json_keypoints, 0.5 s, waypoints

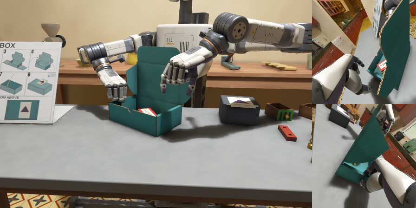R 574 -29 44, 4 11 -99, 29 95 11, 0, tips 15 37 123, 16 54 126, 7 45 63, -10 43 56, -22 41 51. L 601 207 139, 4 -18 -98, -70 70 -16, 42, tips 15 -7 124, 15 -86 126, 7 -43 74, -10 -40 64, -21 -39 59. Base. Camera 1151 445 287, -83 -46 -31, -49 87 1
{"right": {"points": [569.5, -42.2, 163.5, 571.0, -38.6, 43.1, 576.7, -19.6, 45.4], "thumb": [15.0, 36.6, 123.3], "index": [16.4, 53.7, 125.8], "middle": [6.6, 45.1, 62.9], "ring": [-9.9, 42.7, 55.7], "little": [-21.8, 41.5, 50.8]}, "left": {"points": [597.1, 228.5, 256.5, 579.6, 228.3, 133.8, 623.3, 185.0, 143.5], "thumb": [14.7, -7.2, 124.2], "index": [15.3, -85.6, 125.7], "middle": [6.6, -43.4, 73.9], "ring": [-9.7, -40.3, 64.5], "little": [-21.5, -38.8, 58.6]}, "base": [0.0, 0.0, 0.000]}

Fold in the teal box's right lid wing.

{"right": {"points": [571.4, -41.5, 148.6, 571.8, -39.0, 28.2, 577.5, -20.0, 30.3], "thumb": [21.2, 75.2, 101.8], "index": [25.4, 13.1, 99.6], "middle": [6.6, 45.1, 62.8], "ring": [-10.1, 42.5, 55.7], "little": [-21.4, 41.5, 50.9]}, "left": {"points": [530.4, 265.2, 258.6, 532.2, 262.8, 134.6, 573.0, 218.8, 151.8], "thumb": [14.6, -7.4, 124.3], "index": [15.4, -85.4, 125.7], "middle": [6.6, -43.6, 73.5], "ring": [-9.7, -40.2, 65.8], "little": [-21.3, -38.9, 59.0]}}
